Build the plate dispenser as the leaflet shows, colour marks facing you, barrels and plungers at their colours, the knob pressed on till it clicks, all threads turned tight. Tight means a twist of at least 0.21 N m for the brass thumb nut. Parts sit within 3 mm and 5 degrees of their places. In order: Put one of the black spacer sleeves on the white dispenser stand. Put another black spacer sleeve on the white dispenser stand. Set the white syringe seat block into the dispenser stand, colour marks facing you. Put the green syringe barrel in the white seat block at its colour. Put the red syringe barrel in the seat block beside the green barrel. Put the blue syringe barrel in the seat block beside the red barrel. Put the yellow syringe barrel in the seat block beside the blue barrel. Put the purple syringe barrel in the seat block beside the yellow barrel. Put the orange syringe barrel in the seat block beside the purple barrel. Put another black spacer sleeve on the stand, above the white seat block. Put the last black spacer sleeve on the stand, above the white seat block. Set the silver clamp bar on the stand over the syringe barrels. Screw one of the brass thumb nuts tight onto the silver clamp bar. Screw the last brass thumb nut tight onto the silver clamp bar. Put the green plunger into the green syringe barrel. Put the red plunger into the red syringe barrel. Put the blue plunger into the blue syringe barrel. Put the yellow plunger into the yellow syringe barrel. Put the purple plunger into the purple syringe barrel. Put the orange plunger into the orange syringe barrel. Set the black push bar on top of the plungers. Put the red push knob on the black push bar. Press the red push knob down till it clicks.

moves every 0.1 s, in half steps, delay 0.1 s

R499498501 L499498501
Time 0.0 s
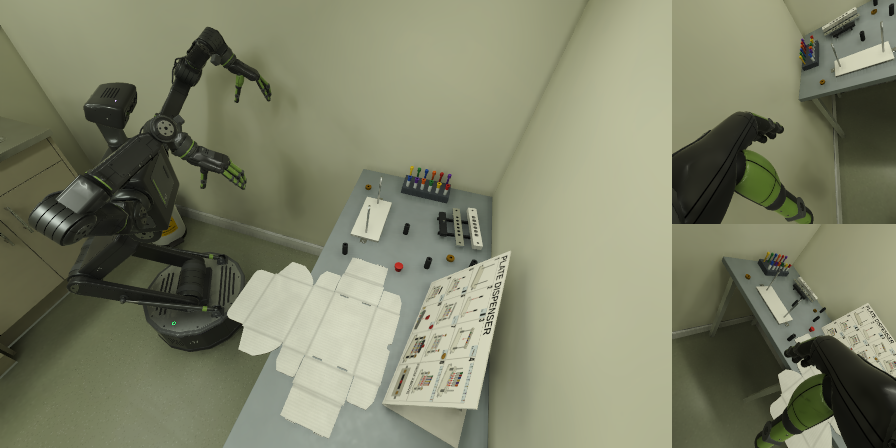C546 R417651438499600500598501518096t515488623i521606624m504606625r487607622l472604602e356621369 L424630540500600500402500483096t515512623i521394624m504394625r487393622l472396602e353622582

R500496500 L500496500
R500486500e500488500 L500488500e500488500
R500476500e500476500 L500476500e499476501
R499466501e500466500 L499464501e499466501
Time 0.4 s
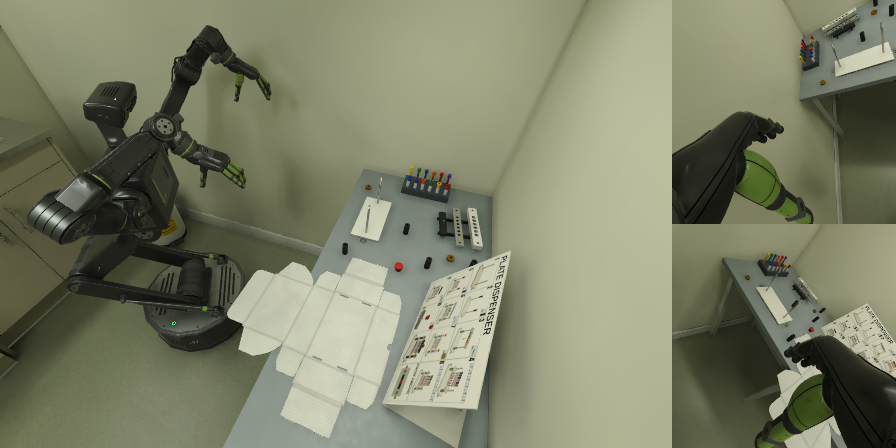C546 R417648438499600500598501518096t515488623i521606624m504606625r487607622l472604602e356618369 L424627540500600500402500483096t515512623i521394624m504394625r487393622l472396602e353619582

R499456501e500460500 L499456501e501460499
R499446501e500456503 L497448500e501456496
R500450500e499458501 L499450501e501458496
R499460499e500460500 L500458500e500460500
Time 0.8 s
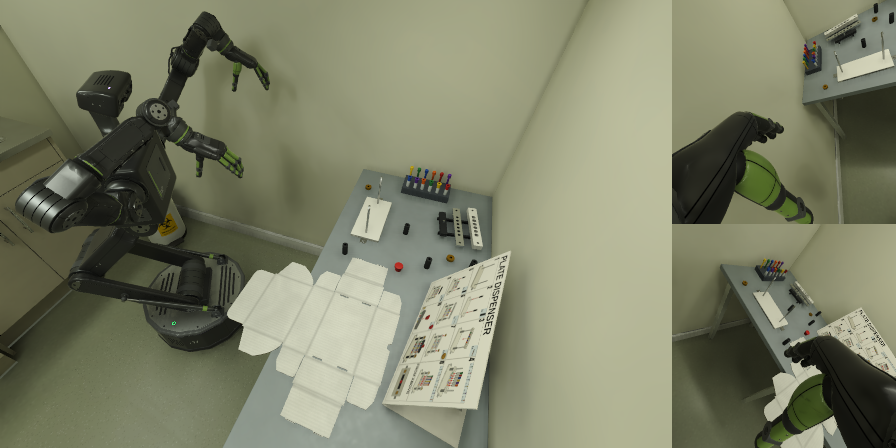C546 R417637438500600500598501518096t515488623i521606624m504606625r487607622l472604602e356609369 L424617540500600500402500483096t515512623i521394624m504394625r487393622l472396602e353610581

R497460500e500458500 L500460500e500460500
R499458501e500458500 L499458501e500460500
R499458501e500460500 L499460501e499460501
R499460501e500460500 L497462500e499460501
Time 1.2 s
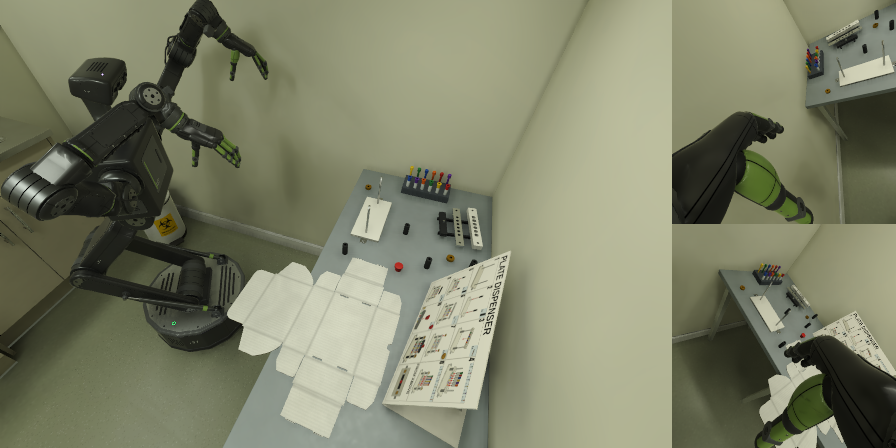C546 R417628438499600500598501518096t515488623i521606624m504606625r487607622l472604602e356600369 L424608540500600500402500483096t515512623i521394624m504394625r487393622l472396602e353601581

R499458501e500460500 L497458500e500460500
R497458500e500460500 L499456501e500460500
R497458500e500460500 L499458501e500460500
R500460500e500460500 L497460500e500460500
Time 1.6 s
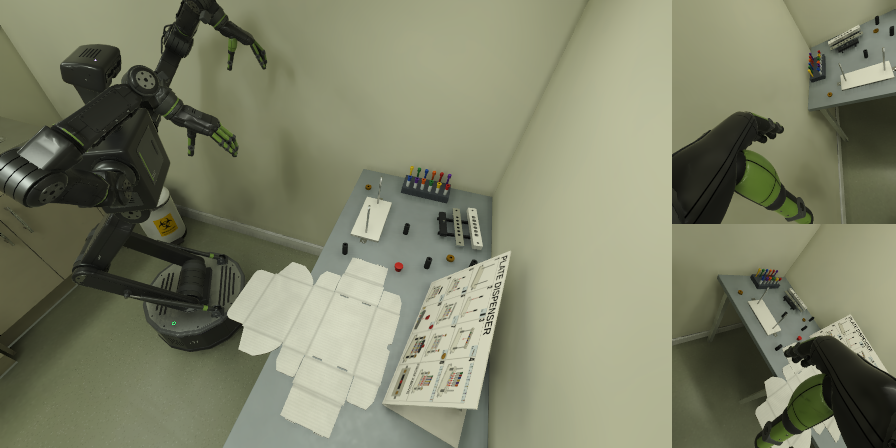C546 R417618438499600500598501518096t515488623i521606624m504606625r487607622l472604602e356591369 L424598540500600500402500483096t515512623i521394624m504394625r487393622l472396602e353592581

R500460500e500460500 L497460500e500460500
R497460500e500460500 L499460501e500460500
R497458500e500460500 L499460501e500460500
R497458500e500460500 L497460500e500460500
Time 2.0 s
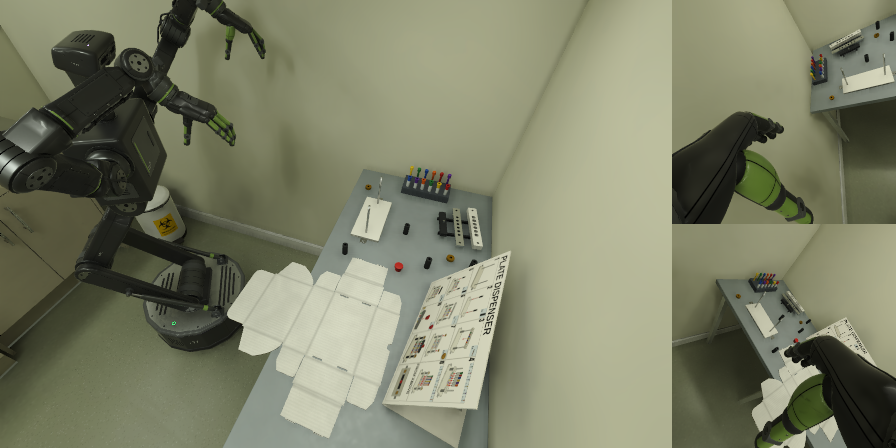C546 R417610438499600500598501518096t515488623i521606624m504606625r487607622l472604602e356582369 L424589540500600500402500483096t515512623i521394624m504394625r487393622l472396602e353583581

R497462500e501462499 L497462500e500462503
R497470500e501464496 L497468500e500464506
R499482501e503476497 L497480500e500476506
R499492501
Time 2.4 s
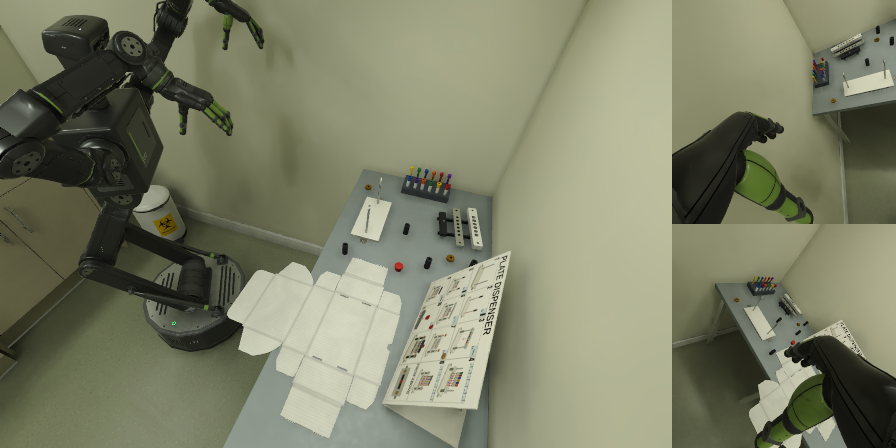C546 R417605438499600500598501518096t515488623i521606624m504606625r487607622l472604602e356574369 L424584540500600500402500483096t515512623i521394624m504394625r487393622l472396602e353575582

R497496500
L497496500
hold
hold
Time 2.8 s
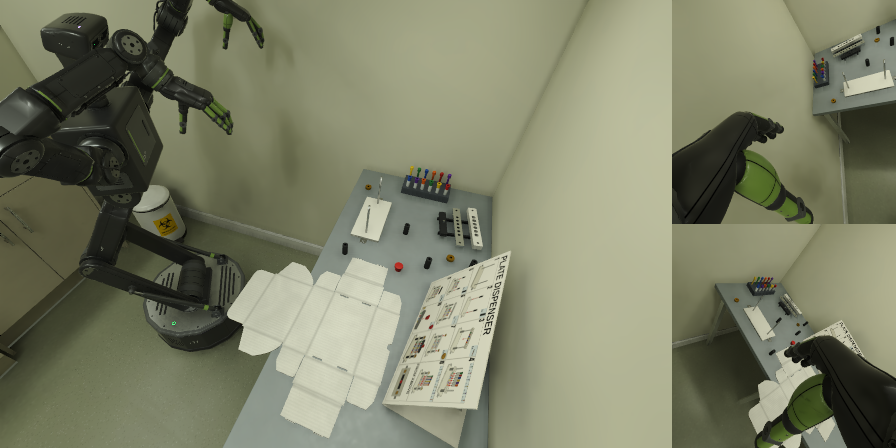C546 R417604438499600500598501518096t515488623i521606624m504606625r487607622l472604602e356574369 L424584540500600500402500483096t515512623i521394624m504394625r487393622l472396602e353575582

hold
L499500501
L500506500500502500500
L503514497500504503500
L506522497500506503500e516518506
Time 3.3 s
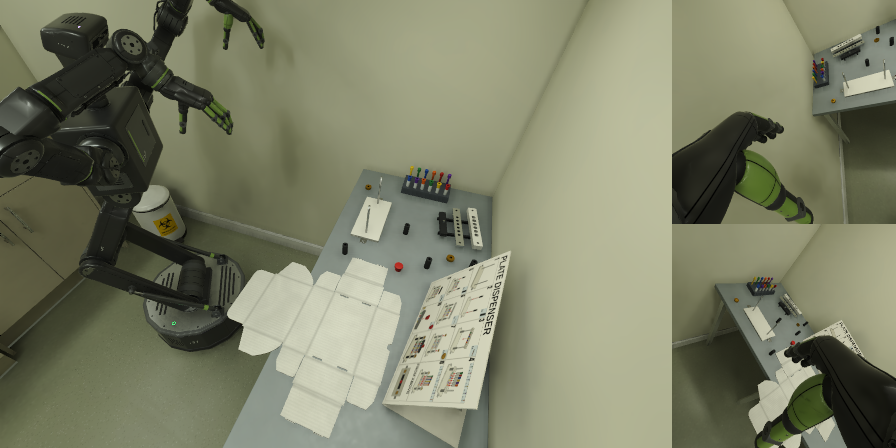C546 R417604438499600500598501518096t515488623i521606624m504606625r487607622l472604602e356574369 L425585540500600500401500484096t515512623i521394624m504394625r487393622l472396602e354576582

L507530495500508503500e520526510
L508540494500510506500e522530512
L510546492500512506500e525536514
L511552494499514504500e526542516
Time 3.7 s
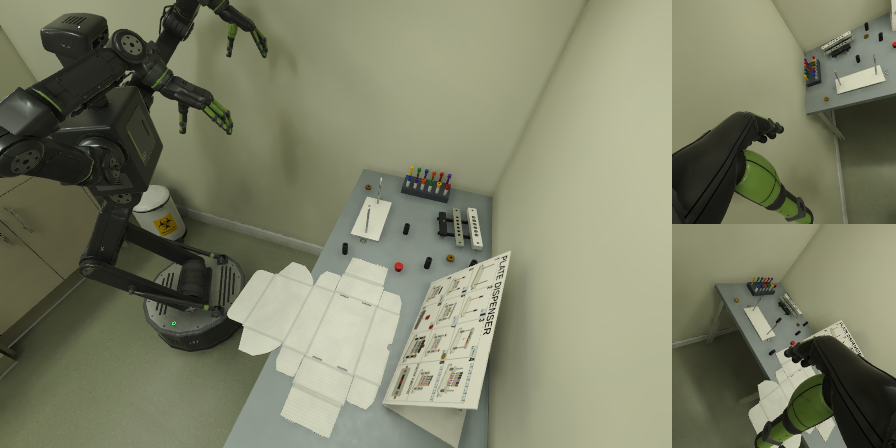C546 R417604438499600500598501518096t515488623i521606624m504606625r487607622l472604602e356574369 L427593539496600500401496490096t515512623i521394624m504394625r487393622l472396602e359583585

L510556495497514506500e525548517
L507562495497516506500e526556518
L505566494496516504500e525562520
L503570494496516504500e521566519
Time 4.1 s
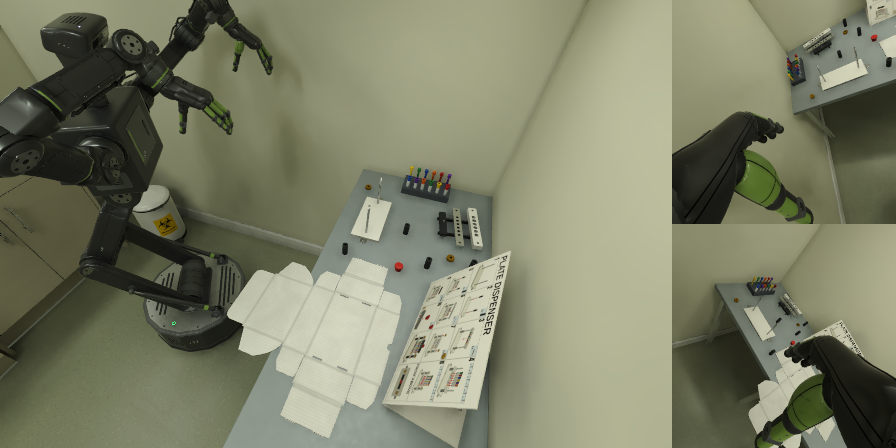C546 R417604438499600500598501518096t515488623i521606624m504606625r487607622l472604602e356574369 L430609537492600499400492504096t515512623i521394624m504394625r487393622l472396602e364595589

L501572496497516503500e519572517
L499572499496514502500e515576519
L496572499493514502500e509580519
L492574500493514502500e502580518
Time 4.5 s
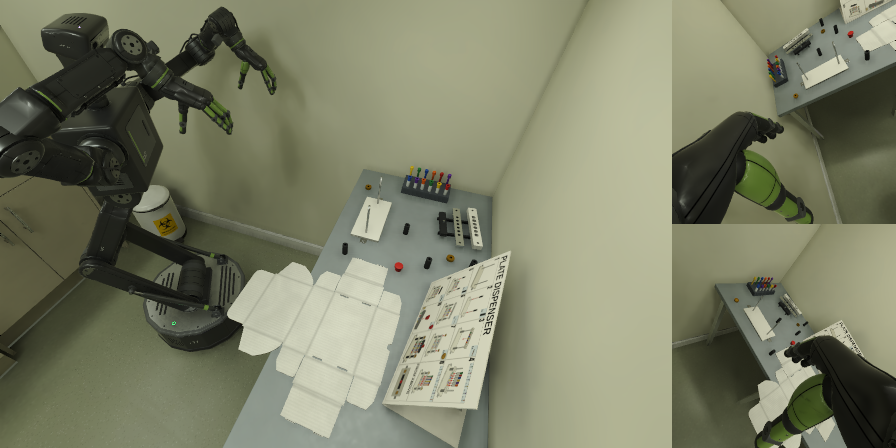C546 R417604438499600500598501518096t515488623i521606624m504606625r487607622l472604602e356574369 L430625536490599496402490516096t515512623i521394624m504394625r487393622l472396602e367612593

L488574505494512500500e494580519
L485568508496510499500e491580516
Re501498501 L482566511496508499500e484580515
L479566511496506496500e477578514
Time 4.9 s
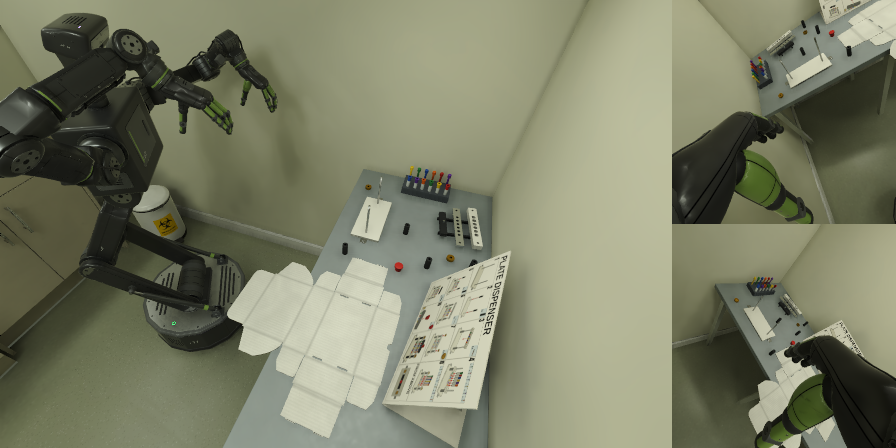C546 R417604438499600500598501518096t515488623i521606624m504606625r487607622l472604602e356574369 L428639537490599494403491523096t515512623i521394624m504394625r487393622l472396602e365629597

L478562512496504496500e474574511
L475560515497504497500e465570512
L471556517500504497500e461564510
L470550519501502496500e459556509
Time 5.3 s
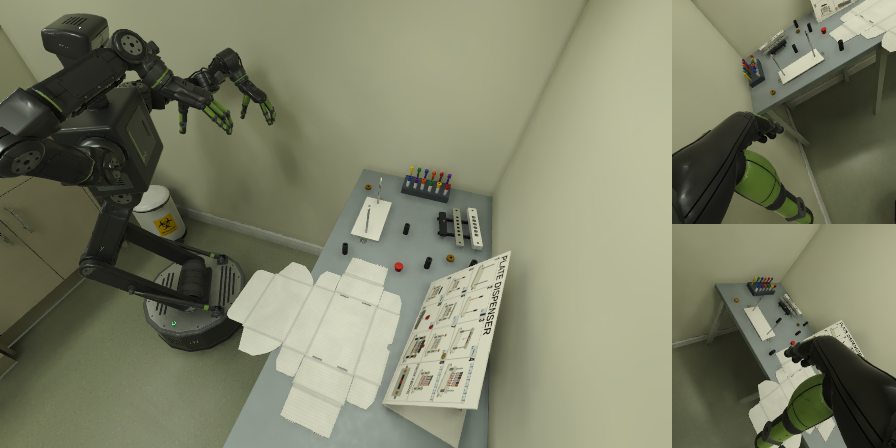C546 R417604438499600500598501518096t515488623i521606624m504606625r487607622l472604602e356574369 L422655541493599491404495527096t515512623i521394624m504394625r487393622l472396602e357645600

L471548520501500496500e458552508
L471544520503500497500e455548508
L470538519503500497500e458538505
L471534517504500496500e458532505
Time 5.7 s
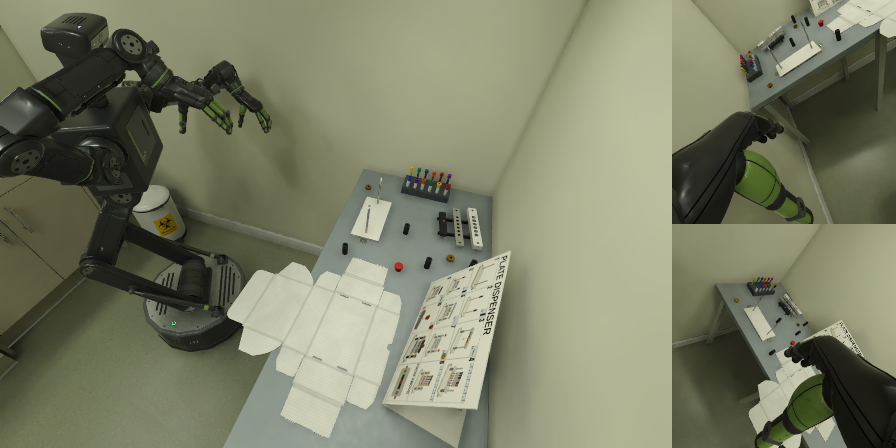C546 R417604438499600500598501518096t515488623i521606624m504606625r487607622l472604602e356574369 L417664545495600492404498527096t515512623i521394624m504394625r487393622l472396602e347655601

L472530516506500497500e461526505
L474526514506500497500e465522503
L475522513506498497500e468518503
L476516511504498498500e472514501
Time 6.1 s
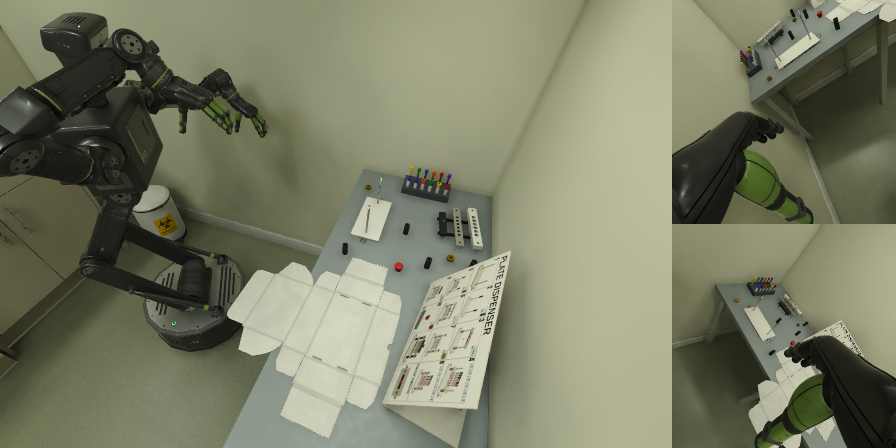C546 R417604438499600500598501518096t515488623i521606624m504606625r487607622l472604602e356574369 L411672549499600497403500526096t515512623i521394624m504394625r487393622l472396602e339660602

L481512509504500498500e475510501
L483510509504500498500e480508501
L486508506503500500500e486506501
L492506503503500500500e492504500
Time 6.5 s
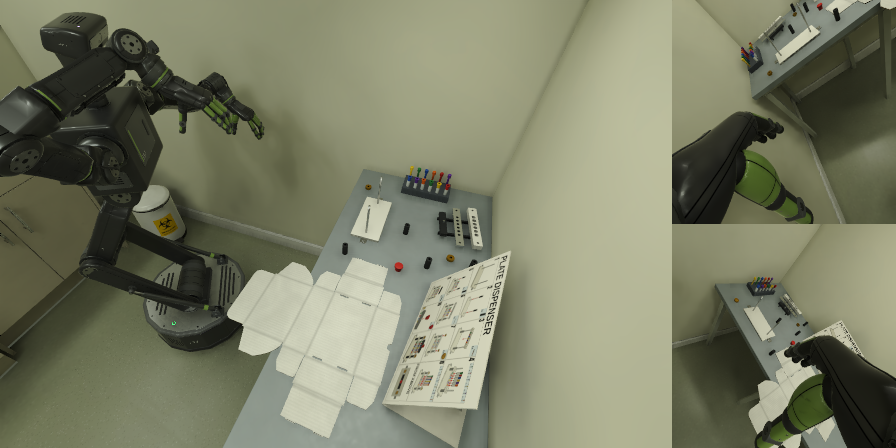C546 R417604438499600500598501518096t515488623i521606624m504606625r487607622l472604602e356574369 L408674551500600499403500525096t515512623i521394624m504394625r487393622l472396602e334662602

L496502502
hold
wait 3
L497496500
hold
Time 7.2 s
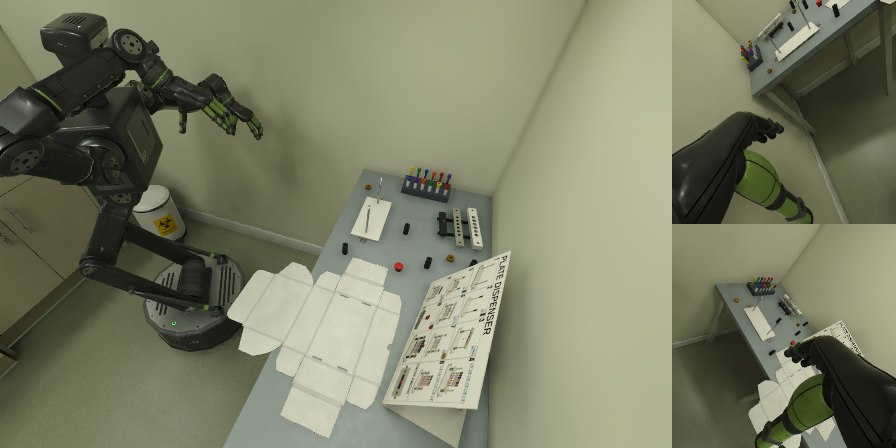C546 R417604438499600500598501518096t515488623i521606624m504606625r487607622l472604602e356574369 L407675551500600500403500525096t515512623i521394624m504394625r487393622l472396602e333662603

hold
L499498499
hold
R499498501506502500500
R500498503511504499500
R500498503518504500500e492510488
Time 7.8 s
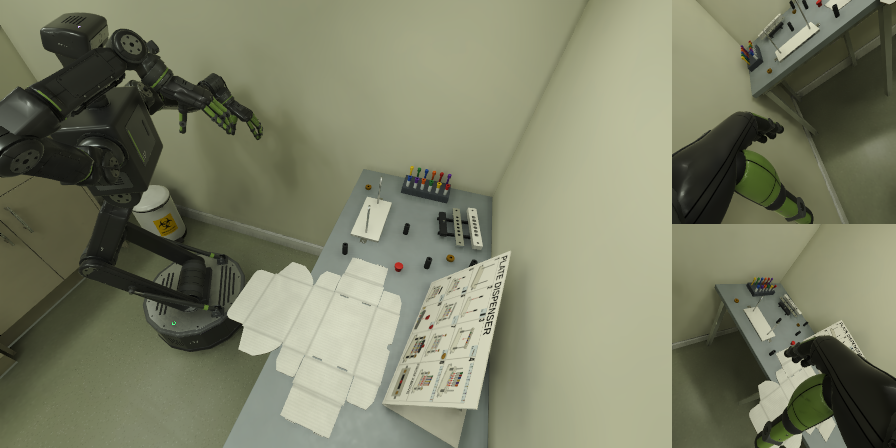C546 R417604439499600504599500517096t515488623i521606624m504606625r487607622l472604602e356575368 L407675552500600500403500525096t515512623i521394624m504394625r487393622l472396602e333662603

R500496506526506502500
R500494508534510501500e489522479
R502492513543512503500
R504488514550512505500e487534472
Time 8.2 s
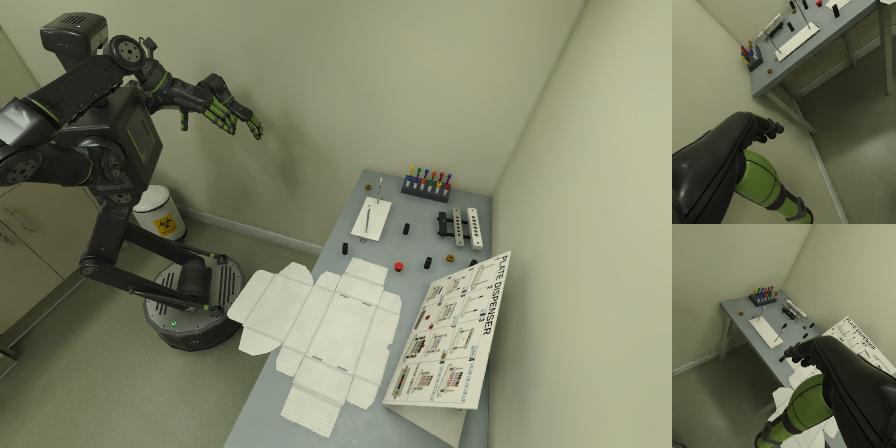C546 R418603442499596529600499510096t515488623i521606624m504606625r487607622l472604602e354580363 L407675552500600500403500525096t515512623i521394624m504394625r487393622l472396602e333662603

R502482515557514506500e484538470
R502474515566514508500e487546467
R502466515571514513500e490552467
R502458513579514517500e493558469 L499498499
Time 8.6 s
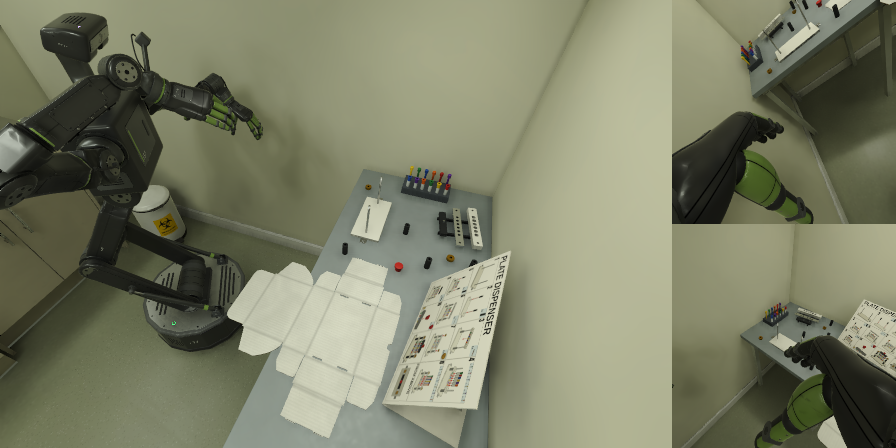C546 R419597447497571571600504499096t515488623i521606624m504606625r487607622l472604602e351590356 L407674551500600500403500525096t515512623i521394624m504394625r487393622l472396602e333662603

R502450510585512520500e494566468
R500442503592510524500e498576469
R501436493598506529500e503580473
R503432484601500534500e510580480
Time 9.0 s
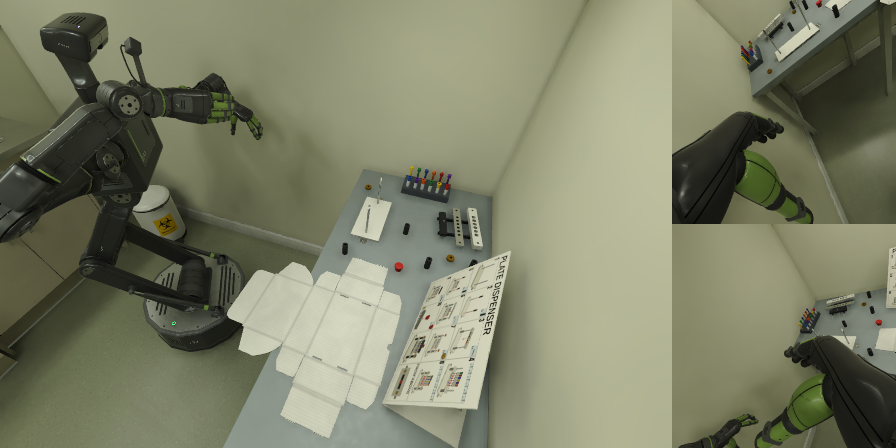C546 R419582449496508600597525502096t515488623i521606624m504606625r487607622l472604602e351606350 L407674551500600500403500525096t515512623i521394624m504394625r487393622l472396602e334662602

R504430474607494540500e519588485
R507434463608488544500e525590490
R510440453611480547500
R516452447612472550500
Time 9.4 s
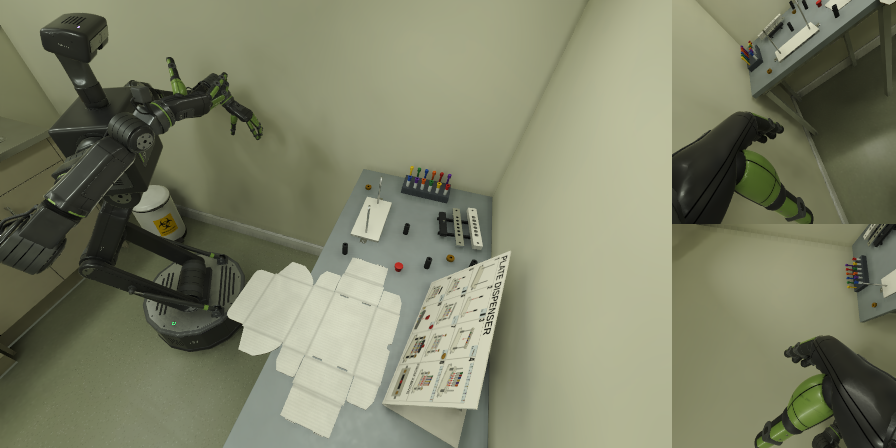C546 R421567442498440580585541533096t515488623i521606624m504606625r487607622l472604602e356625348 L407674551500600500403500525096t515512623i521394624m504394625r487393622l472396602e334662602

R524468444612466552500
R530486449610458554500e554580524
R535504459609452555500e561574537
R538520473608446554500e566570543
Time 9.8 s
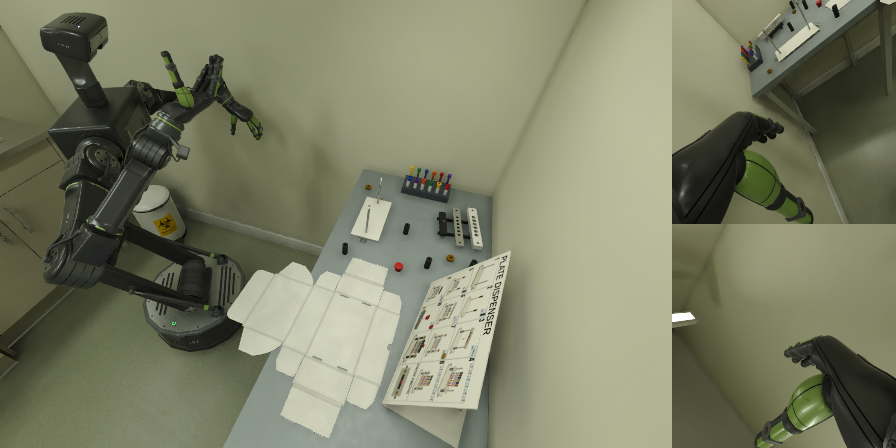C546 R428560427522403510553521582096t515488623i521606624m504606625r487607622l472604602e368643353 L407675551500600500403500525096t515512623i521394624m504394625r487393622l472396602e334662602

R541536494605442554500e572560552
R541548518599438554500e574552559
R540556536592440556500e573540566
R546566539578452560500e563528562
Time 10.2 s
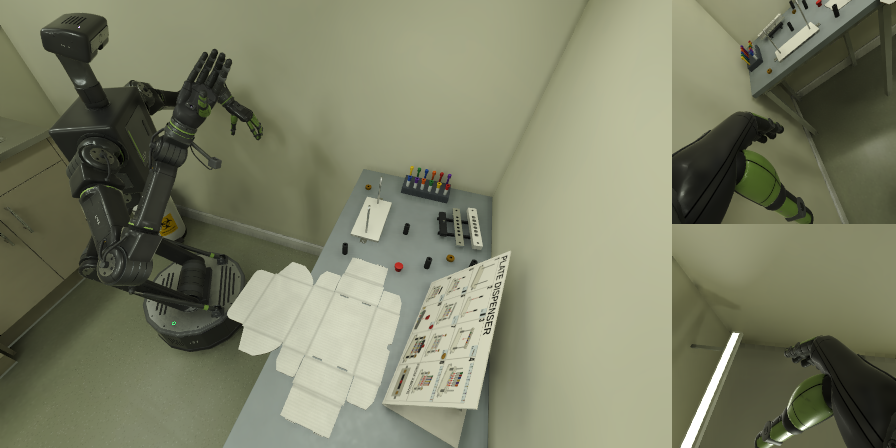C546 R439570426568436464514463592096t515488623i521606624m504606625r487607622l472604602e384655366 L407674551500600500403500525096t515512623i521394624m504394625r487393622l472396602e334662602

R551572527553470561500e543516545
R550572516531482561500e530508532
R540572515517486559500e524506527
R528574523511484556500e520506523
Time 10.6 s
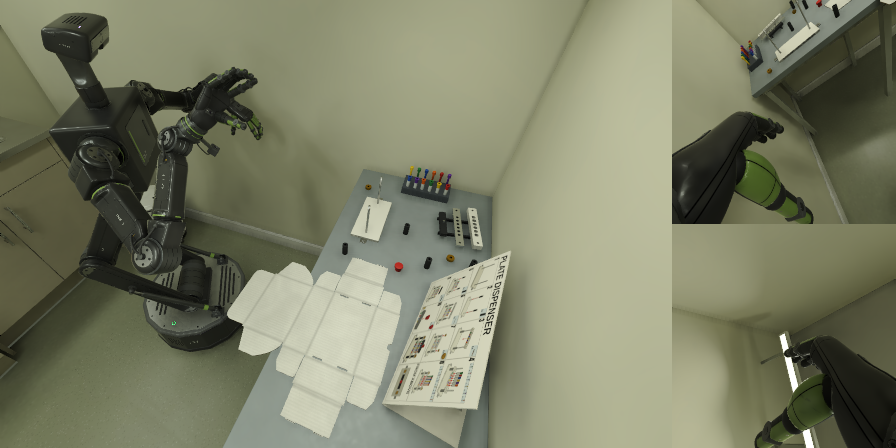C546 R453591433594493468522439577096t515488623i521606624m504606625r487607622l472604602e392657375 L407674551500600500403500525096t515512623i521394624m504394625r487393622l472396602e334662603

R519584530510482558500e514506518
R510604531512480562500
R503632524516482569500
R491650513522488574500e472514480
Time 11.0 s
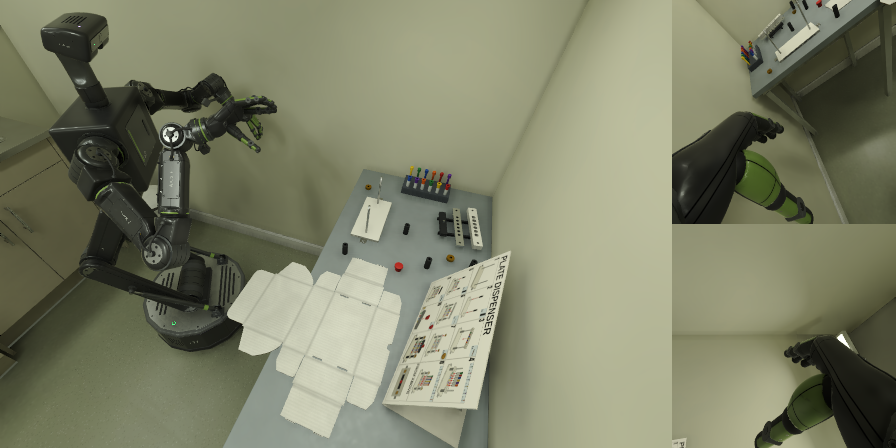C546 R456612440592534480536446576096t515488623i521606624m504606625r487607622l472604602e392660377 L407674552500600500403500525096t515512623i521394624m504394625r487393622l472396602e333662603

R475650504525496577500e467506471
R462638498524502572500e466508472
R455624497520504567500e468508476
R450608495516506563500e472506480
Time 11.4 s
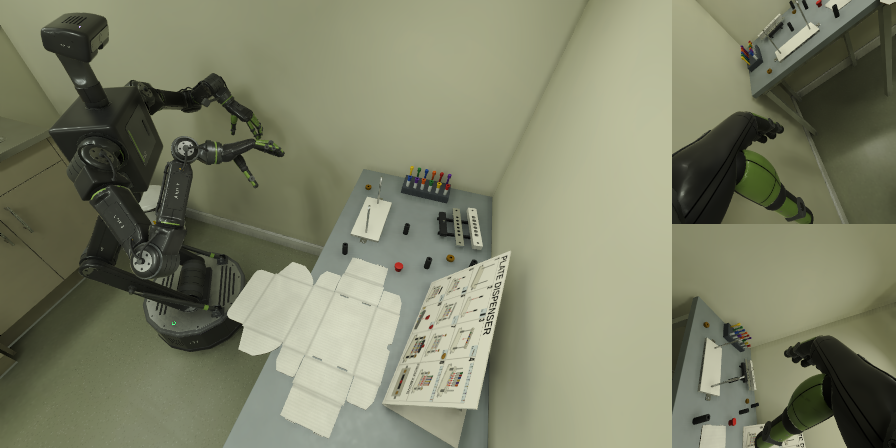C546 R448646441559580492561461569096t515488623i521606624m504606625r487607622l472604602e384662370 L407674551500600500403500525096t515512623i521394624m504394625r487393622l472396602e334662603

R447588493513508555500e475502483
R447574493511508548500e475500483
R452560494508508542500e482500487
R459546492505508537500e488500492
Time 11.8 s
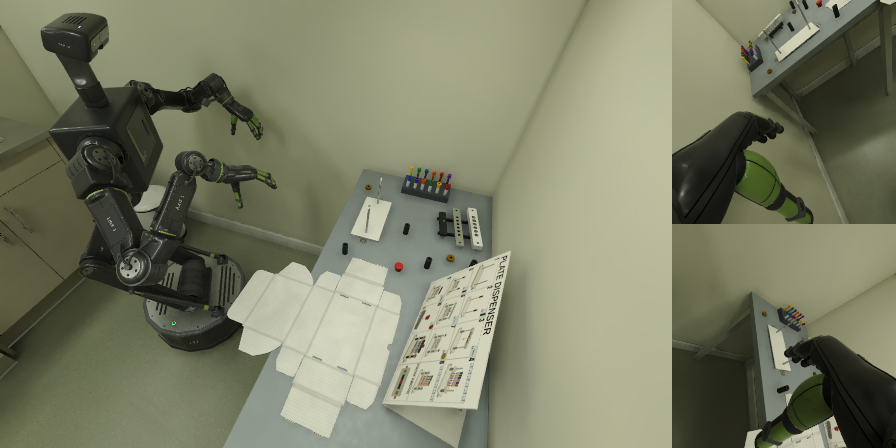C546 R435668439519598498578486562096t515488623i521606624m504606625r487607622l472604602e379662367 L407674551500600500403500525096t515512623i521394624m504394625r487393622l472396602e334662603

R464536495504508531500e490498491
R471526496502506521500e490498493
R480516495502504513500
R489506498502502507500
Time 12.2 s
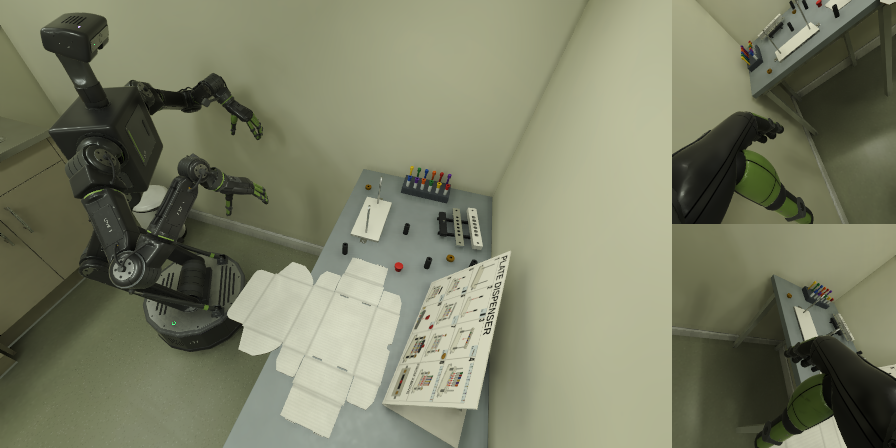C546 R428674438501600500582499558096t515488623i521606624m504606625r487607622l472604602e376662365 L407674551500600500403500525096t515512623i521394624m504394625r487393622l472396602e333662602

hold
hold
hold
hold
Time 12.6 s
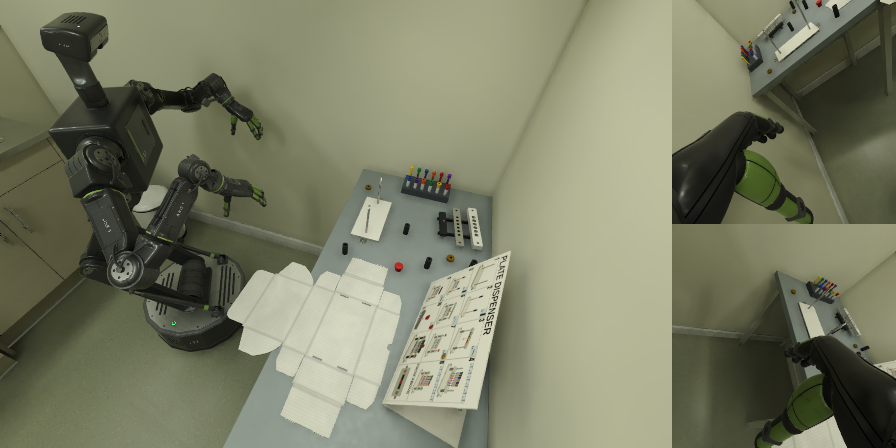C546 R427675438500600500582500558096t515488623i521606624m504606625r487607622l472604602e376662365 L407675551500600500403500525096t515512623i521394624m504394625r487393622l472396602e333662602

R497496500
R496494499
hold
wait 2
B502499497
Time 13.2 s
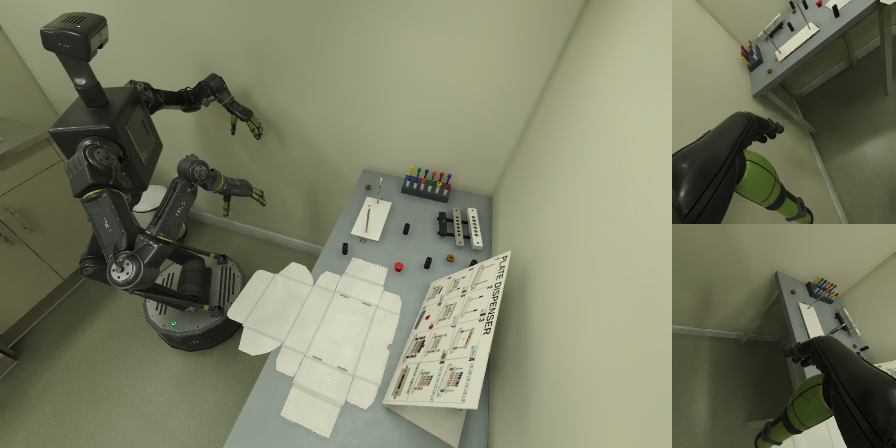C546 R427674438500600500582500558096t515488623i521606624m504606625r487607622l472604602e376662365 L407674551500600500403500525096t515512623i521394624m504394625r487393622l472396602e333662602

B508496491
B516493482
B524489474
B530485466
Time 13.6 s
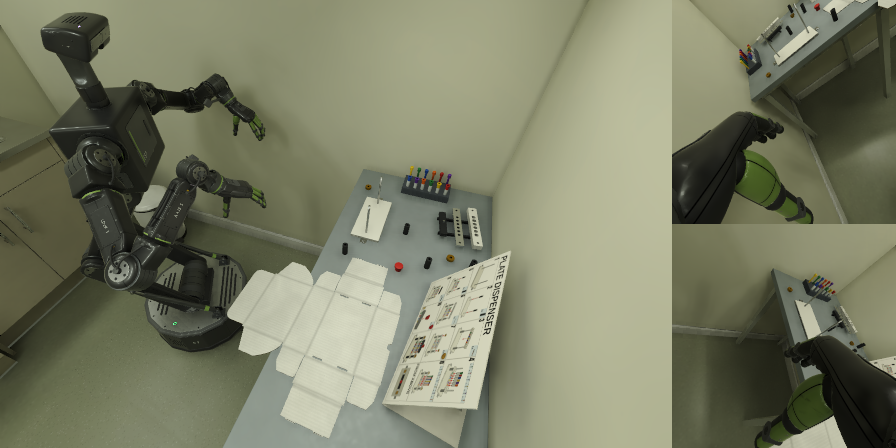C546 R431674432500600500585500553096t515488623i521606624m504606625r487607622l472604602e377662360 L416674545500600500405500530096t515512623i521394624m504394625r487393622l472396602e346662600

B536482459
B542479453
B547476447
B551474442
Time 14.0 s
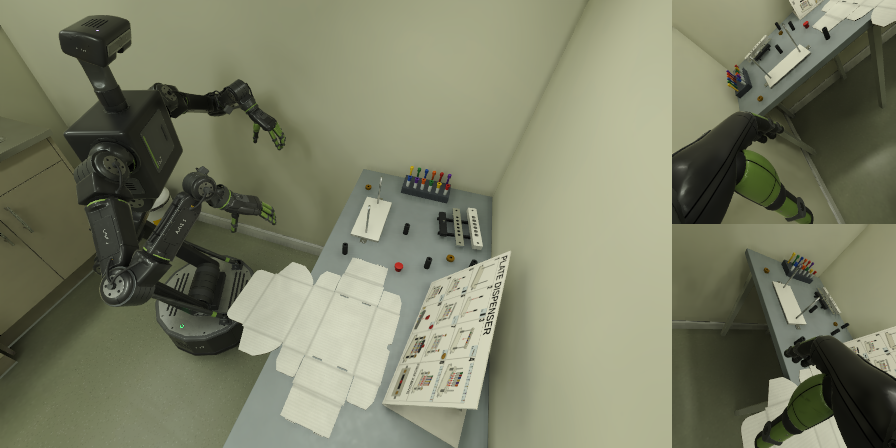C546 R443674409500600500591500541096t515488623i521606624m504606625r487607622l472604602e379662347 L445674524500600500410500544096t515512623i521394624m504394625r487393622l472396602e383662588

B553472438
B557470434
B558469432
B559469432
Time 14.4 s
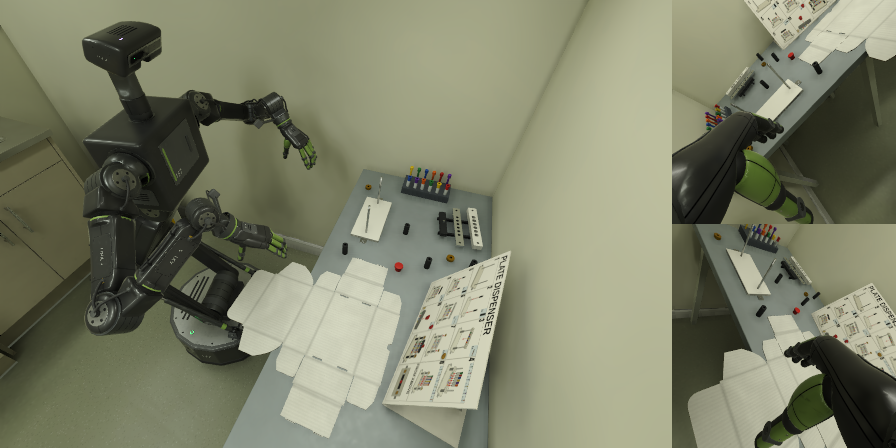C546 R454674376500600500598500522096t515488623i521606624m504606625r487607622l472604602e378662328 L478675488500600500420500561096t515512623i521394624m504394625r487393622l472396602e430662563

B560468431
B559469432
B557470434
B554472438
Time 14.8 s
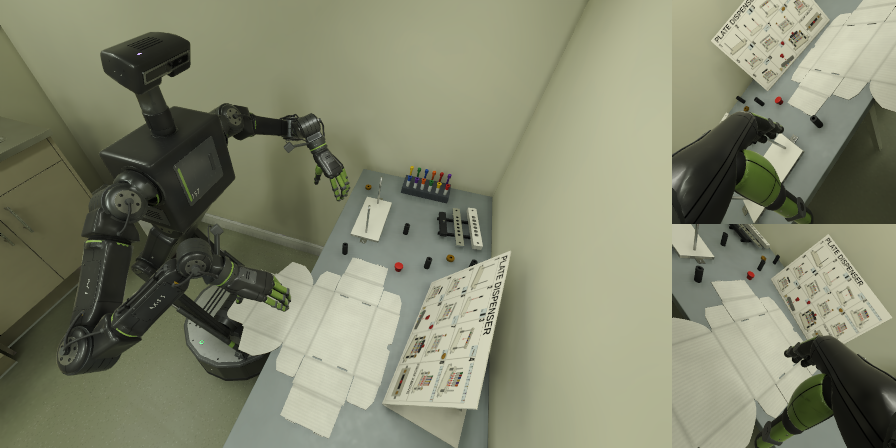C546 R458674344500600500600500503096t515488623i521606624m504606625r487607622l472604602e373662308 L503675450500600500433500574096t515512623i521394624m504394625r487393622l472396602e474662528

B551474441
B546476446
B542478452
B536482459
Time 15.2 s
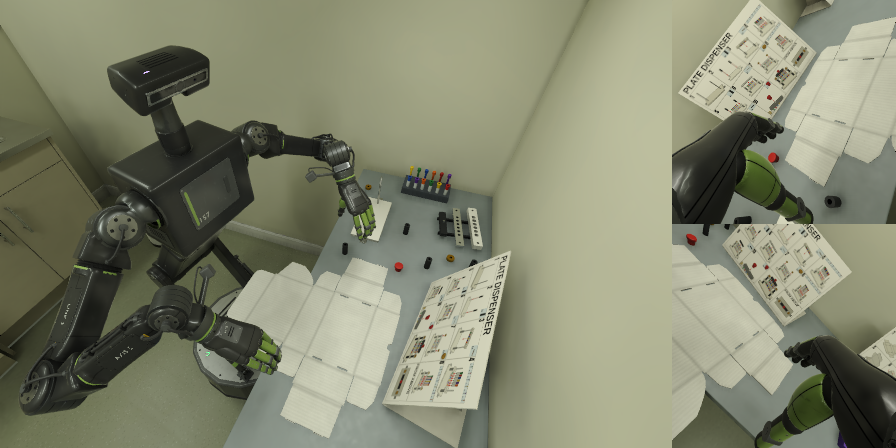C546 R455674310500600500599500484096t515488623i521606624m504606625r487607622l472604602e366662294 L519675405500600500449500586096t515512623i521394624m504394625r487393622l472396602e502662494

B530485465
B524489473
B517492481
B509496489
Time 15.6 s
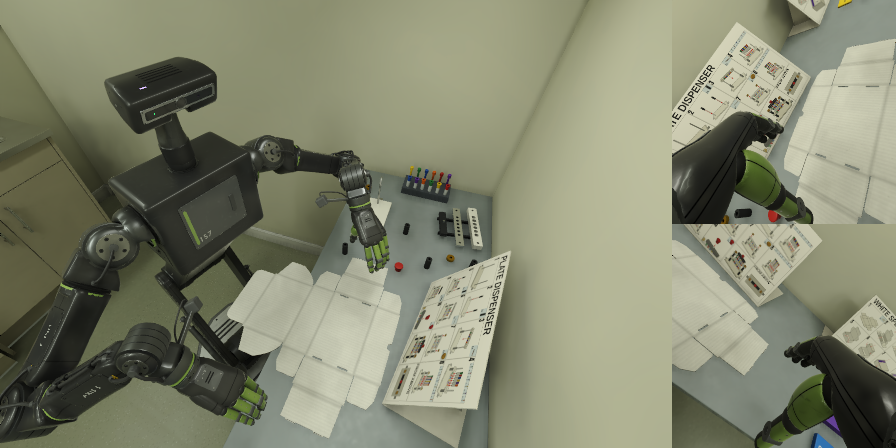C546 R451674295500600500597500475096t515488623i521606624m504606625r487607622l472604602e362662287 L524674384500600500456499590096t515512623i521394624m504394625r487393622l472396602e515662474

hold
hold
hold
hold
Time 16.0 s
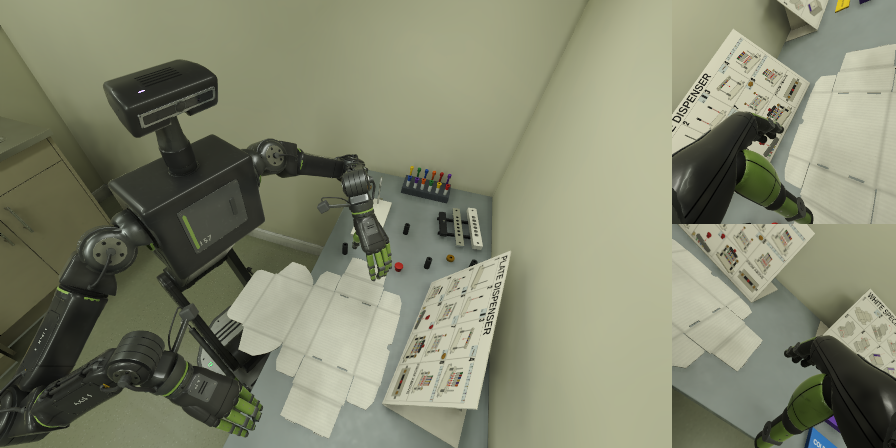C546 R450674295500600500597500475096t515488623i521606624m504606625r487607622l472604602e362662287 L524674384500600500457500590096t515512623i521394624m504394625r487393622l472396602e516662473

hold
hold
hold
R497498503
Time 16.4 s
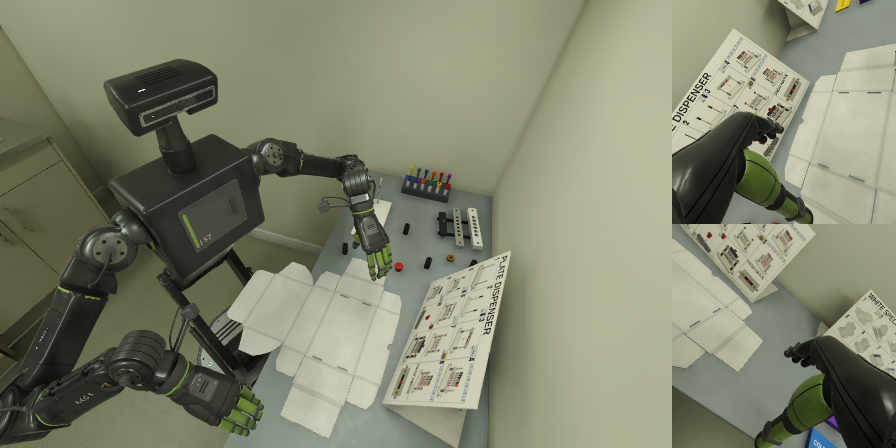C546 R451674295500600500597500475096t515488623i521606624m504606625r487607622l472604602e362662287 L524675383500600500457500590096t515512623i521394624m504394625r487393622l472396602e516662472

hold
hold
hold
Li499500500m500513500r500505501
Li496500500m500539491r500528499l501515506
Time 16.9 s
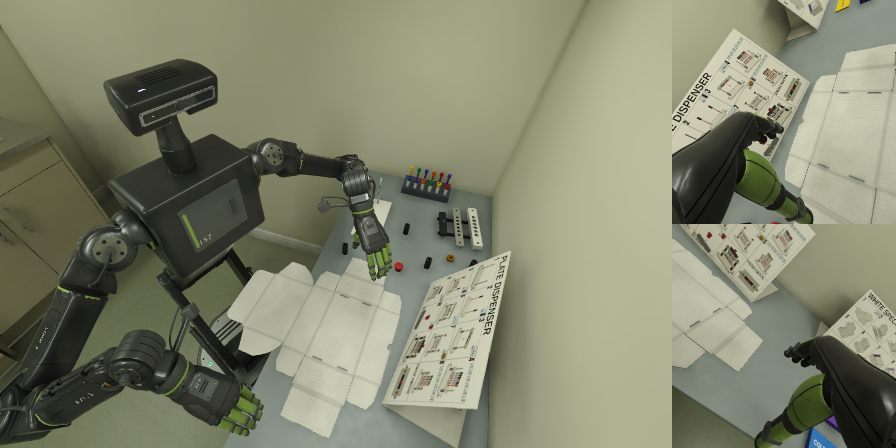C546 R451674295500600500597500475096t515488623i521606624m504606625r487607622l472604602e362662287 L524675383500600500457500590096t515512623i521394624m504394625r487393622l472396602e516662472

Li495500500m501557468r501560478l505546502
Li495500500m502548453r502560452l507564478
Lm502525459r504536447l506549454
Ll503521458
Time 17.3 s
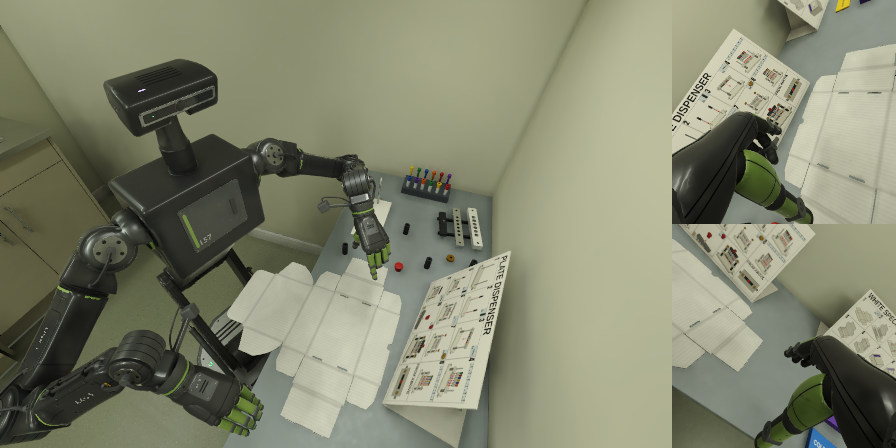C546 R451674295500600500597500475096t515488623i521606624m504606625r487607622l472604602e362662287 L524674383500600500457500590071t515512623i515395624m506456582r490460580l478460585e516662472

Lm501501492l500500478
Lm500500498l500499493
Lr500500499l500499497
Ll501500497
